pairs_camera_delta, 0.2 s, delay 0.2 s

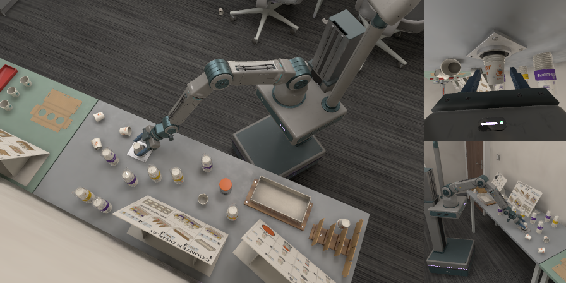R -364 27 1525, -77 47 43, 30 87 -40, 67. Base. Camera 1443, -4 -41 -91

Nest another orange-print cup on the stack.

position x=+2 y=-11 z=-27 | base forward=+0 left=+0 turn_left=+0.0
